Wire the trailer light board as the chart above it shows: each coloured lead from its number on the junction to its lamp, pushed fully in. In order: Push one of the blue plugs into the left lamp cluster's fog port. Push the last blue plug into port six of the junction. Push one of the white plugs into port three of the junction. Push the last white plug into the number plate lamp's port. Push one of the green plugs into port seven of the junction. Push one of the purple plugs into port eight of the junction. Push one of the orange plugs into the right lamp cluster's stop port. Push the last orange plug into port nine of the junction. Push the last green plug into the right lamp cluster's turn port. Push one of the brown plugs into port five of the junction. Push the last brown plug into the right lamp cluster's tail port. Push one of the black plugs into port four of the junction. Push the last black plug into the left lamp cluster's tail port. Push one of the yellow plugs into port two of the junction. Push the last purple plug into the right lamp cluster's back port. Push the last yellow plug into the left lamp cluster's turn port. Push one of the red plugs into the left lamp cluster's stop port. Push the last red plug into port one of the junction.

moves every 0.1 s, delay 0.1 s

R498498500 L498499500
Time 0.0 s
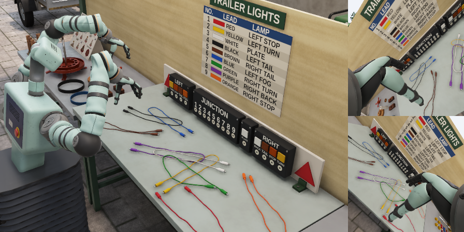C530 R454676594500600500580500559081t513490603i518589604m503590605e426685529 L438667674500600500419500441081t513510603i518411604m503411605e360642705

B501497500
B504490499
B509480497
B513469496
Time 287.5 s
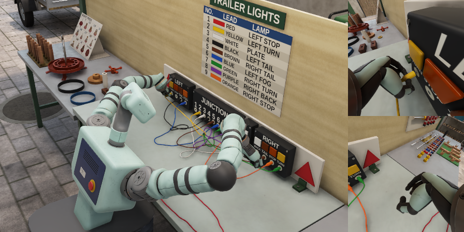C530 R576731564512589543566526429011t514523590i514556591m505536562e534688490 L493767778554583517554483417003t515473590i516453590m506462553e432714695

L502497502t504481490
L504498503
L504498503
L504499502
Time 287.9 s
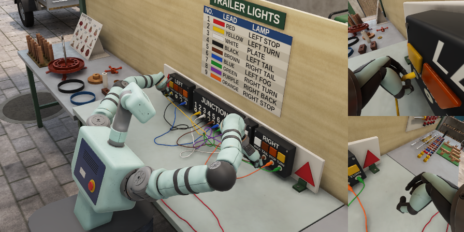C530 R576731564512589543566526429011t514523590i514556591m505536562e534688490 L494767779554583518554483417002t514473590i516453591m506462553e435716695

L503499502
hold
L501499500t504481490m500500499
L499498499
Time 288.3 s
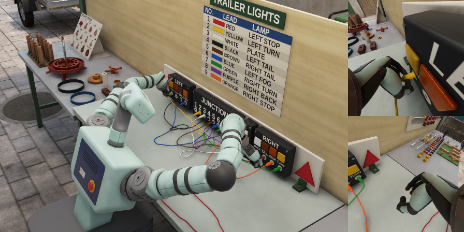C530 R576731564512589543566526429011t514523590i514556591m505536562e534688490 L494767779554583518554483417002t513473590i516454591m506462553e437717694

L498498498
L497498498
hold
hold
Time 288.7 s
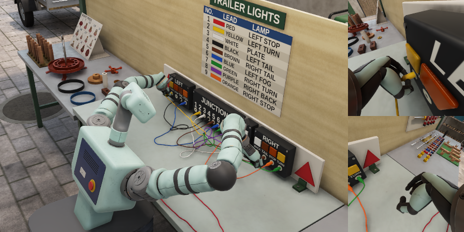C530 R576731564512590543566526429011t514523590i514556591m505536562e534688490 L494767779554583518554483417002t513473590i516454591m506462552e435715695

Lt503485493i503512493
Lt501495498i501505498
Lt500501500i500499500
hold
Lt500501499i500498499
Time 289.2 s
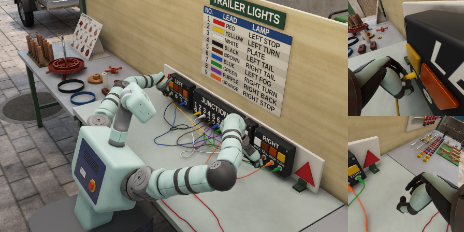C530 R576731564512589543566526429011t514523590i514556591m505536562e534688490 L494767779554583517554483417004t514474591i516453591m506462552e434715695

Lt500502499i500498499
Lt500505499i499493500m500500502
Lt500506500i499492501m500501505
Lm500501507
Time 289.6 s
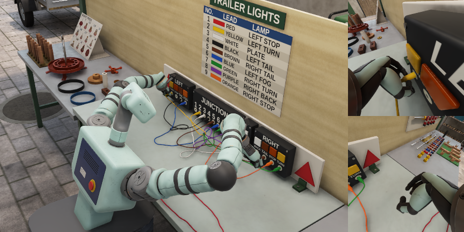C530 R576731564512590543566526429011t514523590i514556591m505536562e534689490 L494767779554583517554483417007t514476591i516451590m506462552e434715695

Lt500501500m500501506
Lt501497500m500500505
L499495498
L499492498m500500502
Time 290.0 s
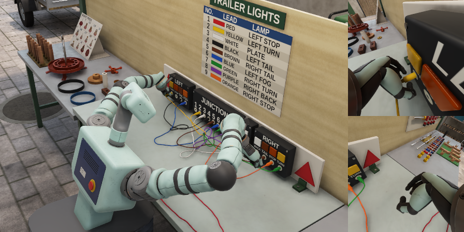C530 R576731564512590543566526429011t514523590i514556591m505536562e534688490 L494767779554583517553483417014t514481590i515444591m506464560e434715695

L497485497
L492478495
L480471490m500500501
L470469485
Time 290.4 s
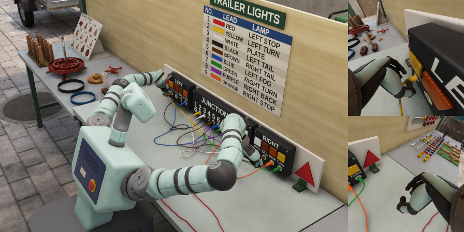C530 R576731564512590543566526429011t514523590i514556591m505536562e534689490 L493762779554583517553483417012t514478590i515443591m506464562e432712695

L468474482
L472482482
L480489486
L488494491
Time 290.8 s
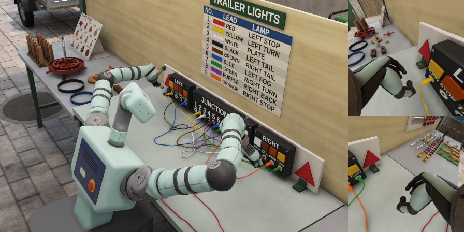C530 R576731564512589543566526429011t514523590i514556591m505536562e534688490 L480750772554582518553483417012t514478590i515443591m506464563e413703694

hold
L498497498
hold
L499498498
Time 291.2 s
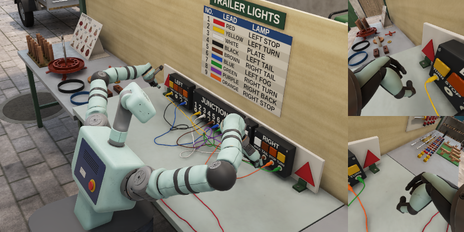C530 R576731564512590543566526429011t514523590i514556591m505536562e534688490 L477749770554583518554483417012t514478590i515443591m506464563e409702693

B500499500
B500490500
B501476501
R502500495501500501500 B501465502
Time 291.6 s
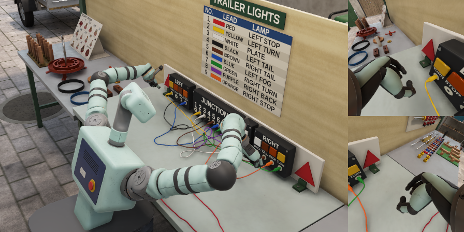C530 R576731564512590543566525429011t514523590i514556591m505536562e535688489 L477750769554583517553482417012t514478590i515443591m506464563e410702692

B501464501
B500474501
B500489500
hold
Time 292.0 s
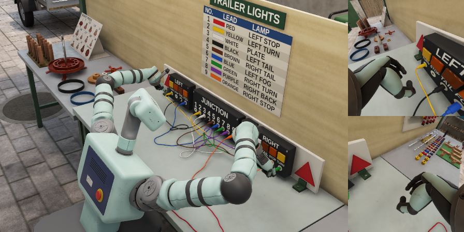C530 R586732550510589544566527430011t514523590i514556591m505536562e543689478 L486748755553583518554484417012t514478590i515443591m506464563e417702680

R494495507
hold
hold
hold
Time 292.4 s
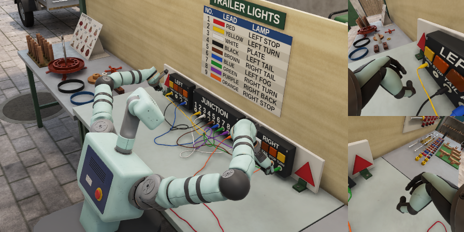C530 R584731553511590543566526429011t514523590i514556591m505536562e543689478 L484750758554583517554482418012t514478590i515443591m506464563e417702680

hold
hold
L499500493500499500500
L500499483500497500500
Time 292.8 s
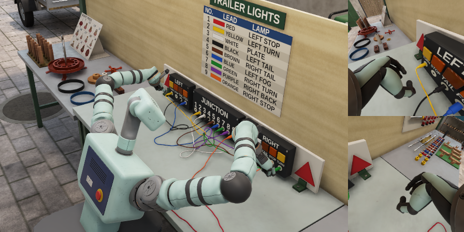C530 R585731551511589543566526429011t514523590i514556591m505536562e543689477 L485749757554583518554483417012t514478590i515443591m506464563e417702680

L500498469500494501500
L501499457501492501500
L501500450501490501500
L501500446500489501500
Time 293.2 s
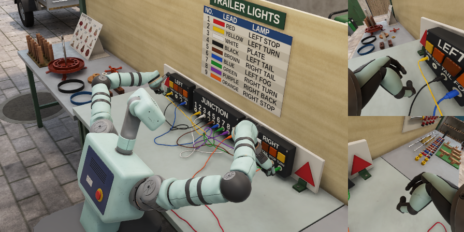C530 R585731552511589543566526429011t514523590i514556591m505536562e543689477 L485750747552583522559484421012t514478590i515443591m506464563e412701679

L502500444499489502500
L502501444499489502500
L502501444500489502500
L502501444500489502500e519486498
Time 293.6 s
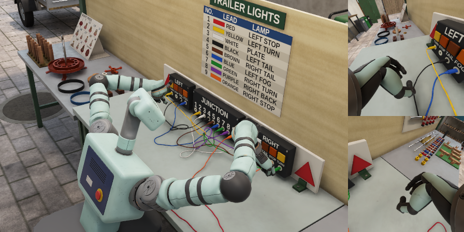C530 R585731552511589543566526429011t514523590i514556591m505536562e543689477 L485751721545583532573486433012t514478590i515443591m506464563e410699678

L501500444499489502500e524484497
L501500444499489502500e528485497
L502501444499489502500e533486496
L502501445499489502500e537487494
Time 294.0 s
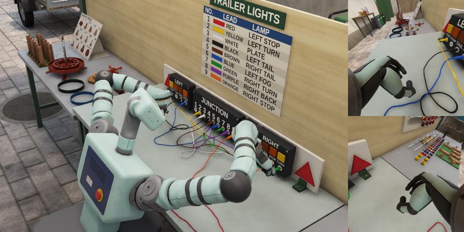C530 R585731552511589543566526429011t514523590i514556591m505536562e543688477 L486751697538584539583487446012t514478590i515443591m506464563e419693677

L502501445499488502500
L502500444499488502500
L501500444499489502500
L501500445499489502500
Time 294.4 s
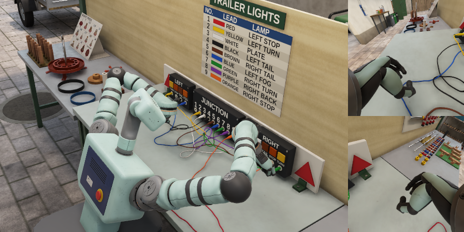C530 R585731552511589543566526429011t514523590i514556591m505536562e543689477 L486752673529584545592489461012t514478590i515443591m506464563e435688673

L501500445499489502500
L502500445498489502500
L502500445498488501500
L501500445498488501500e543510480
